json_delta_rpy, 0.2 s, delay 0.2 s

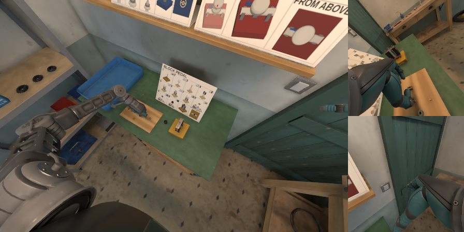R 539 -258 612, 49 29 -82, 50 -87 0, 96, tips 15 -12 123, 21 106 124, 4 106 125, -13 107 122. L 415 421 108, 0 0 -100, -15 99 0, 18, tips 17 -23 107, 17 -70 108, 6 -44 75, -10 -40 66. Base. Head 31 64. Camera 213 32 845, 38 22 -90, 51 -86 0

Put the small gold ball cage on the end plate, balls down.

{"left": {"position": {"x": -8.1, "y": 23.0, "z": -23.6}, "rotation": {"roll": 0.3, "pitch": 0.2, "yaw": 3.2}, "grip": 0.17, "thumb": {"thumb_x": 0.0, "thumb_y": -0.2, "thumb_z": 0.5}, "index": {"index_x": 0.0, "index_y": -0.8, "index_z": -0.5}}}
